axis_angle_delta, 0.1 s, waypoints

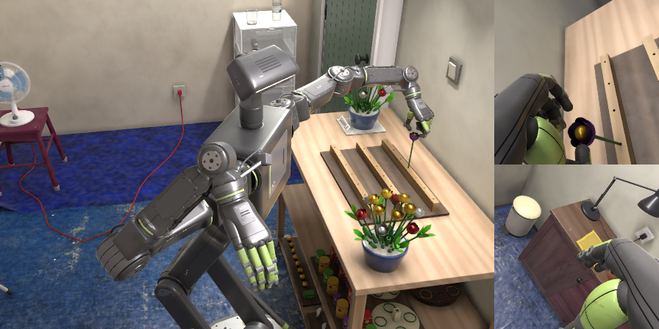R 199 -459 434, -1 -1 -100, 82 -57 0, 96, tips 15 -12 123, 21 106 124, 4 106 125, -13 107 122, -28 104 102. L 435 632 200, -1 0 -100, -75 66 1, 28, tips 16 -17 107, 16 -77 107, 7 -43 74, -10 -40 66, -21 -39 60. Base. Camera 472 -1177 1149, -31 79 -53, 93 36 -2

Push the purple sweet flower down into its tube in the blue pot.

right position: 0.0 0.0 0.0; rotation: 0.25 0.82 0.52 0.3; thumb: 0.0 0.0 0.0
left position: 0.1 0.0 -1.7; rotation: -0.22 0.51 -0.83 0.4; thumb: -0.1 0.1 0.1; index: 0.0 0.0 0.0; middle: 0.0 0.0 0.0; ring: 0.0 0.0 0.0; little: 0.1 0.0 -0.1
base: 0.0 0.0 0.0
